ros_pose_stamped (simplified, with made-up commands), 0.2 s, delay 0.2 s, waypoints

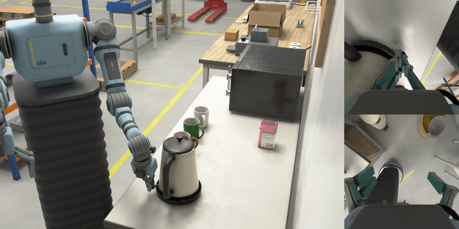R 552 -212 327, 0 0 -100, 0 -100 0, 120. L 406 247 48, -20 20 -96, -72 -70 0, 0. Camera 1450 -114 930, -81 36 -46, 41 91 -1
right_pose: {position: {x: 0.5519, y: -0.2122, z: 0.3267}, orientation: {x: -1.000, y: 0.000, z: 0.000, w: 0.000}}
right_gripper: {position: 0.1200}
left_pose: {position: {x: 0.4059, y: 0.2472, z: 0.0483}, orientation: {x: -0.912, y: 0.384, z: 0.134, w: 0.055}}
left_gripper: {position: 0.0000}

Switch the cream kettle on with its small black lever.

right_pose: {position: {x: 0.5527, y: -0.2118, z: 0.3264}, orientation: {x: -1.000, y: 0.000, z: 0.001, w: 0.000}}
left_pose: {position: {x: 0.4060, y: 0.2445, z: 0.0662}, orientation: {x: -0.912, y: 0.385, z: 0.133, w: 0.054}}
left_gripper: {position: 0.0004}
